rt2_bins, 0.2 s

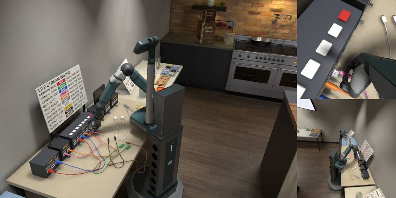R 297 457 886, -6 73 -68, 24 -66 -72, 1, tips 18 34 106, 19 55 108, 6 45 62. Base. Camera -1104 1235 2043, 62 -62 -48, -70 -72 3

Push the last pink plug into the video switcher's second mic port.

0 131 129 129 128 128 128 255 128 128 128 128 128 128 128 128 128 128 128 128
